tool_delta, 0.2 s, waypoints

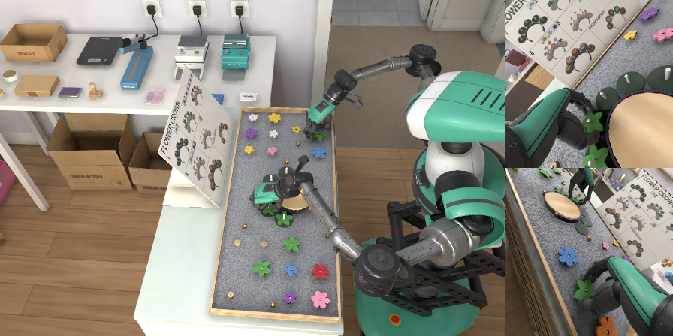R 190 1163 1143, 0 100 -2, -88 -1 -48, 38, tips 15 20 125, 24 73 126, 6 74 125, -10 40 66, -21 39 60. L -3 1162 827, 0 100 0, 92 0 -39, 38, tips 15 -19 124, 24 -73 125, 6 -72 125, -10 -42 56, -22 -42 51. Base. Camera 1190, -3 76 65, 100 5 0

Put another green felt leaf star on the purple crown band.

R500500499500500500482t501516496i499492498m500494498r500500497l500500497 L500500500500500500509t500505500i500495500m500493500r500501502l500501502 B500500500
